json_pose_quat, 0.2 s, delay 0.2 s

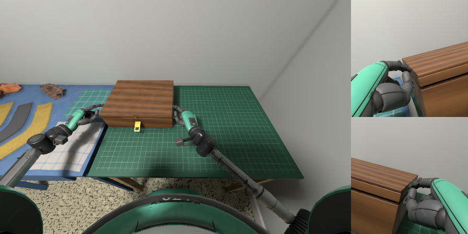R 467 -3 67, 50 51 -70, 82 -2 58, 0, tips 33 78 94, 28 110 122, 5 40 64, -10 38 59, -22 38 55. L 474 385 70, 50 -51 -70, -82 -1 -58, 0, tips 32 -78 94, 29 -109 122, 5 -40 64, -10 -38 59, -22 -38 55. Base. Head 0 48. Camera 108 0 546, 61 0 -79, 0 -100 0
{"right": {"position": [0.467, -0.003, 0.067], "rotation": [0.027, 0.598, 0.701, 0.388], "gripper": 0.000, "thumb": [0.033, 0.078, 0.094], "index": [0.028, 0.110, 0.122], "middle": [0.005, 0.040, 0.064], "ring": [-0.010, 0.038, 0.059], "little": [-0.022, 0.038, 0.055]}, "left": {"position": [0.474, 0.385, 0.070], "rotation": [0.027, -0.595, 0.703, -0.389], "gripper": 0.000, "thumb": [0.032, -0.078, 0.094], "index": [0.029, -0.109, 0.122], "middle": [0.005, -0.040, 0.064], "ring": [-0.010, -0.038, 0.059], "little": [-0.022, -0.038, 0.055]}, "base": [0.000, 0.000, 0.000], "head": [0.000, 0.839]}

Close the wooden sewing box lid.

{"right": {"position": [0.467, 0.000, 0.062], "rotation": [0.027, 0.594, 0.705, 0.387], "thumb": [0.033, 0.078, 0.095], "index": [0.033, 0.111, 0.121], "ring": [-0.010, 0.038, 0.058]}, "left": {"position": [0.474, 0.381, 0.063], "rotation": [0.026, -0.588, 0.711, -0.384], "thumb": [0.033, -0.078, 0.095], "index": [0.034, -0.109, 0.122], "ring": [-0.010, -0.038, 0.058], "little": [-0.022, -0.037, 0.055]}}
